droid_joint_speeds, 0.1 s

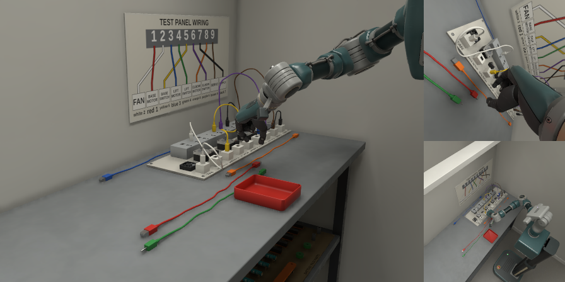R joints 58 41 -88 114 17 -94 63, 499 -145 85, 2 -46 -89, 100 5 -1, 16, tips 15 25 124, 15 69 125, 6 43 74, -10 40 66, -21 39 59. Torso joints 780. Base. Camera 13 854 399, 51 -81 -28, -85 -53 1

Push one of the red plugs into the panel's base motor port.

[-0.08, -0.06, 0.03, -0.19, 0.05, 0.07, 0.15, 0.84, 0.000, 0.000, 0.000, 0.000, 0.000, 0.000, 0.000, 0.000, 0.000, 0.000, 0.000, 0.000, 0.000, 0.000, 0.000, -0.002, 0.000, 0.000, 0.00]
